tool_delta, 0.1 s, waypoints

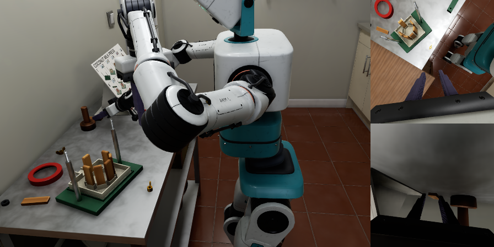R -467 622 1328, -79 47 39, -44 -1 -90, 43. L -107 337 684, 0 100 0, 85 0 53, 44. Base. Camera 641, -3 46 89, 100 7 0

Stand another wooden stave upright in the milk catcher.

R500500500500500499472 L500500500500501500500 B500500500
